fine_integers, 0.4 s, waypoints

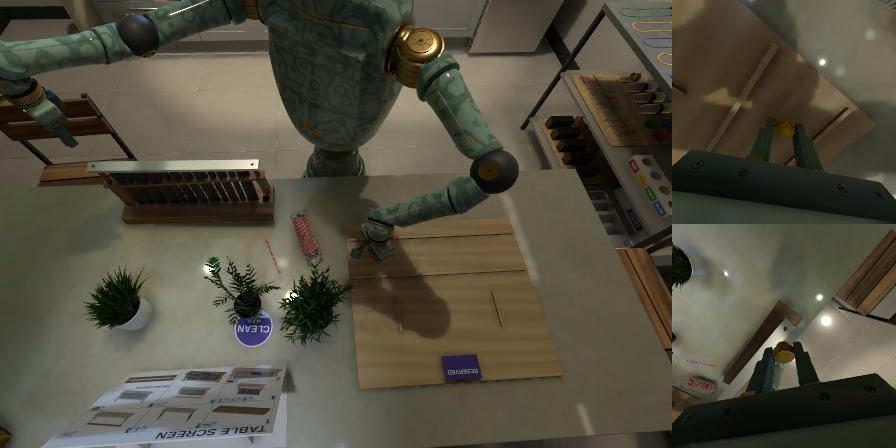R 610 -420 356, 1 1 -100, -8 -100 -1, 26. L 319 343 45, -4 2 -100, -49 -87 0, 26. Base. Camera 754 454 1013, -41 -24 -88, -54 84 2
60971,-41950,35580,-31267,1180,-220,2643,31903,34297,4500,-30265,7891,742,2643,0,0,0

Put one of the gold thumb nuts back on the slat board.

60933,-41988,35606,-31263,1180,-222,0,31899,34261,2500,-30253,7880,666,0,-6,7,1
